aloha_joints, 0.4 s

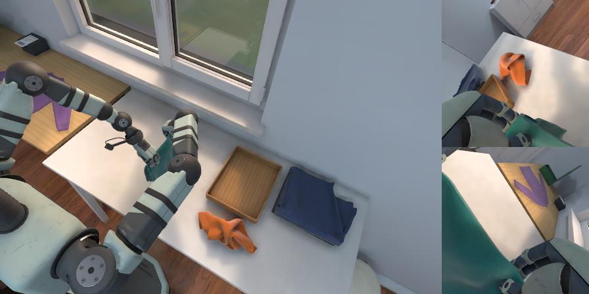R joints 99 9 67 54 40 -38 -118, 599 12 170, 11 0 -99, -1 100 0, 3, tips 16 36 102, 19 52 106, 5 51 106, -10 45 103. L joints 132 2 17 105 -23 -20 -71, 445 10 169, 1 1 -100, -1 100 1, 4, tips 14 -36 102, 18 -53 105, 3 -52 105, -10 -49 103. Torso joints 746. Base. Camera 84 -459 1028, 55 25 -80, 50 -86 7
[2.295, 0.038, 0.295, 1.832, -0.406, -0.342, -1.243, 0.04, 0.014, -0.036, 0.102, 0.018, -0.053, 0.105, 0.003, -0.052, 0.105, -0.010, -0.049, 0.103, 1.733, 0.152, 1.173, 0.945, 0.693, -0.656, -2.053, 0.03, 0.016, 0.036, 0.102, 0.019, 0.052, 0.106, 0.005, 0.051, 0.106, -0.010, 0.045, 0.103, 0.746, 0.000, 0.000, 0.000]

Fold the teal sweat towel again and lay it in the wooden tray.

[2.290, 0.034, 0.297, 1.821, -0.404, -0.346, -1.238, 0.00, 0.019, -0.070, 0.079, 0.016, -0.027, 0.093, 0.004, -0.039, 0.099, -0.010, -0.047, 0.102, 1.730, 0.149, 1.168, 0.932, 0.690, -0.666, -2.057, 0.00, 0.019, 0.069, 0.079, 0.016, 0.026, 0.092, 0.004, 0.036, 0.098, -0.010, 0.044, 0.102, 0.746, 0.044, -0.055, 0.003]
